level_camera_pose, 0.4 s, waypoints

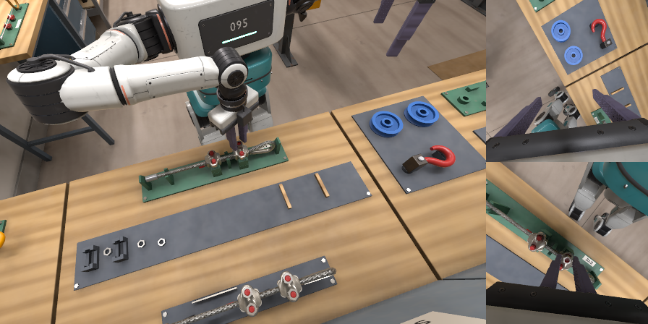R -41 551 373, 0 100 -1, 70 0 71, 29. L 345 347 551, 0 100 0, -6 0 -100, 128. Base. Camera 646, -4 87 48, 100 5 0
R490638343500600499570500571029 L586587388500600500494500400128 B500500500

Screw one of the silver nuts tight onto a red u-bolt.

R490638343500600500569500572013
